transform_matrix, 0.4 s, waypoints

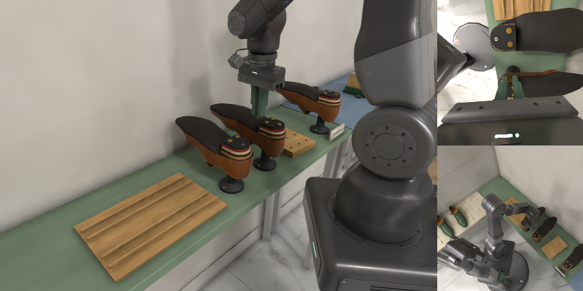R 287 -260 204, 0 0 -100, 78 -62 0, 10. Camera 305 464 519, 10 -86 -50, -99 -12 0
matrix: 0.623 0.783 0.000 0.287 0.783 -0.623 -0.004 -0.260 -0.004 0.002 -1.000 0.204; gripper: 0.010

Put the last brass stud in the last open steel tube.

matrix: 0.622 0.783 0.004 0.318 0.783 -0.622 0.002 -0.185 0.004 0.002 -1.000 0.195; gripper: 0.000
